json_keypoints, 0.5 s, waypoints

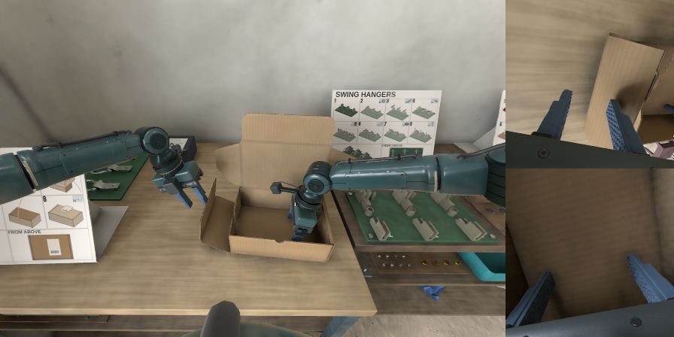R 457 -167 16, 4 17 -98, 97 -23 0, 90. L 524 100 96, -8 -33 -94, -21 -92 34, 44. Base. Camera 112 -10 539, 77 -9 -63, -12 -99 0
{"right": {"points": [452.6, -187.6, 134.4, 403.8, -154.3, 16.4, 510.9, -179.2, 16.2]}, "left": {"points": [533.2, 139.8, 208.7, 517.2, 70.8, 106.7, 530.7, 129.1, 85.0]}, "base": [0.0, 0.0, 0.000]}

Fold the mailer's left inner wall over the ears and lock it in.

{"right": {"points": [453.7, -188.3, 125.8, 403.9, -154.4, 8.2, 511.4, -179.6, 7.2]}, "left": {"points": [519.4, 74.9, 227.0, 499.6, -5.9, 127.3, 521.3, 86.4, 97.7]}}
